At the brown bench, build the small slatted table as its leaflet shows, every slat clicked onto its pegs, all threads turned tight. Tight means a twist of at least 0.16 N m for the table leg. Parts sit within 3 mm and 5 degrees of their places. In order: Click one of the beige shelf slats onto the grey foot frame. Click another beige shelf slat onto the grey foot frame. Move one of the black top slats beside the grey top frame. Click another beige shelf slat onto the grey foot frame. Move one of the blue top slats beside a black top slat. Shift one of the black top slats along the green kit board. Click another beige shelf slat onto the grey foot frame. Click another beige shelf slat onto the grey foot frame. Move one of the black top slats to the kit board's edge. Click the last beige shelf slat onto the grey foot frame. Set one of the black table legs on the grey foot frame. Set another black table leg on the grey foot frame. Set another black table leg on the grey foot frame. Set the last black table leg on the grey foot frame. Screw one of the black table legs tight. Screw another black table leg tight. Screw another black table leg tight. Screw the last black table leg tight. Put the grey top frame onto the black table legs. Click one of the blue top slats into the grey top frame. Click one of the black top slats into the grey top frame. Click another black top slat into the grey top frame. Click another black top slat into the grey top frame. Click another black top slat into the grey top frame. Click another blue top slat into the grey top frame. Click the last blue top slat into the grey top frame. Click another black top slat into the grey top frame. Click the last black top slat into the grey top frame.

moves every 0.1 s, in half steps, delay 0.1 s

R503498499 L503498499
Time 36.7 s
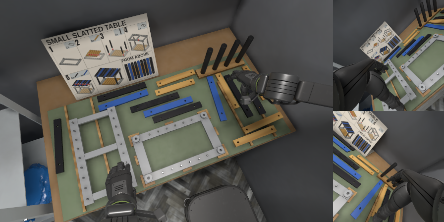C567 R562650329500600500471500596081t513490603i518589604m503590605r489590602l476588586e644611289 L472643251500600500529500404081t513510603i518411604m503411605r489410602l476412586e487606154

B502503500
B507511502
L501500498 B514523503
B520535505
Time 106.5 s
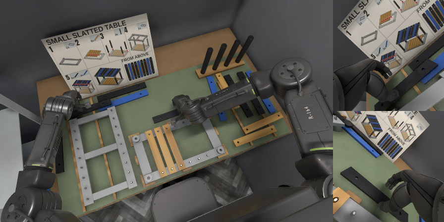C567 R513695329500600500467500594041t512512605i520566606m505566605r492534556l482532550e586613316 L407687332500600500534500406038t513486604i520435605m506436605r491466555l481466549e418630235

R504498499
R506498500
hold
hold
hold
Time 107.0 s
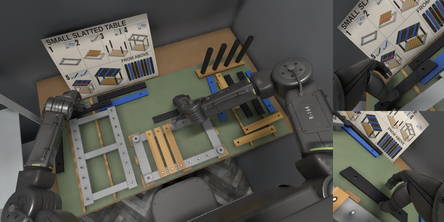C567 R514695330500600500467500594041t512512605i520566606m505566605r492534556l482532550e587612316 L407687332500600500534500406038t513486604i520435605m506436605r491466555l481466549e418630235

R501500498
hold
R500510500
R500528500502498501500
R500542500e486522497
R502550501
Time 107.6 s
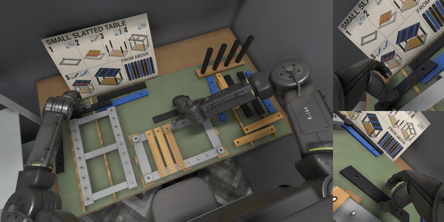C567 R513697330500600500466500594041t512512605i520566606m505566605r492534556l482532550e586614315 L407687332500600500534500406038t513486604i520435605m506436605r491466555l481466549e418630235

R502540501
R503524499
hold
hold
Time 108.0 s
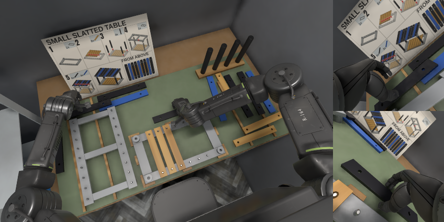C567 R513703330500600500466500594041t512512605i520566606m505566605r492534556l482532550e584618315 L407687332500600500534500406038t513486604i520435605m506436605r491466555l481466549e418630235

R503502499t500501500
hold
Rt500504500i500496500m500497500
Rt500506500i500494500m500495500
Rm500495500
Ri500494500m500495500
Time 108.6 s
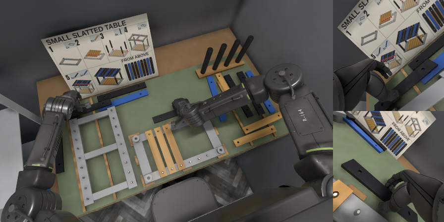C567 R513703330500600500466500594038t512513605i520563606m505563605r492534556l482532550e584618315 L407687332500600500534500406038t513486604i520435605m506436605r491466555l481466549e418630236

Rt501507500i500494500m500495500
Ri500493500m500495500
Rt500508499i500492499m500494499
Rt500509499i500491499m500494500
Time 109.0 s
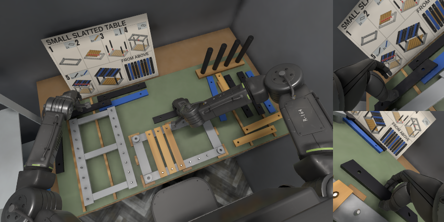C567 R513703330500600500466500594030t512515605i520558606m505557606r492534556l482532550e584618315 L407687332500600500534500406038t513486604i520435605m506436605r491466555l481466549e418630236

Rt500505499i500495499m500499500
Rt501513497i499495498m500497498r500500499
Rt502521495i498491497m500493497r500500497l500500498
Rt503527492i498488496m499490495
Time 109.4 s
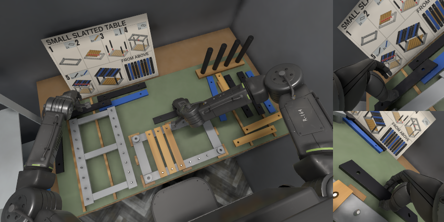C567 R513703330500600500466500594027t512516605i520555606m505555605r492534555l482532550e584618315 L407687332500600500534500406038t513486604i520435605m506436605r491466555l481466549e418630236

Rm499491496l501500498
Rt503525493r500500498l501500498
Rr500500498
Rr500500498l500500498
hold
